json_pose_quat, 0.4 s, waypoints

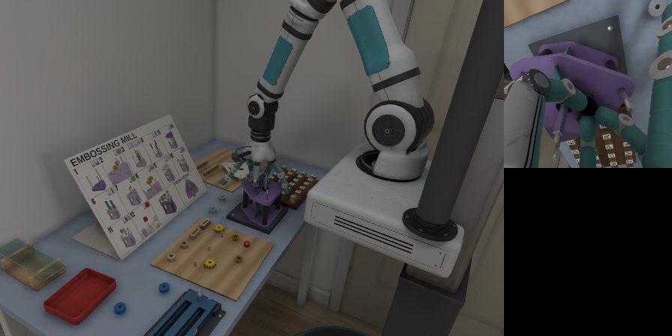R 436 -47 124, 0 0 -100, 42 -91 0, 15, tips 0 -16 132, 102 -33 138, 9 13 133, -9 12 133, -94 -31 143. Base. Camera -65 792 686, 47 -75 -46, -83 -55 5
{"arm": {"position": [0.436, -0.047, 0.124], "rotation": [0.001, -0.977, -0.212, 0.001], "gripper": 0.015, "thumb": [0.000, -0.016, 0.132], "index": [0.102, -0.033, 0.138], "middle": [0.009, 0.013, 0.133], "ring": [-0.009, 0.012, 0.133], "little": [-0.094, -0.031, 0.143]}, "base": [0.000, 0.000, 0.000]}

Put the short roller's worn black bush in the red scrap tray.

{"arm": {"position": [0.447, -0.001, 0.162], "rotation": [0.001, -0.973, -0.231, 0.001], "gripper": 0.000, "thumb": [0.000, -0.012, 0.130], "middle": [0.006, 0.010, 0.130], "ring": [-0.007, 0.009, 0.130], "little": [-0.093, -0.031, 0.143]}}
